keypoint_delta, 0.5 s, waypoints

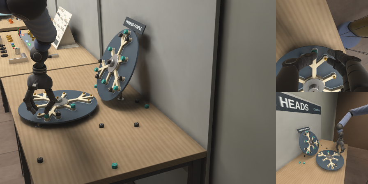R -456 730 1559, -10 100 1, -99 -10 11, 30, tips 0 -27 177, 15 26 178, -15 26 178. Base. Camera 822, -1 39 92, 100 2 0

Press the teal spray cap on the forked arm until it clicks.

R501523500501501498493499499t500498501i500500501m500500500 B500500500
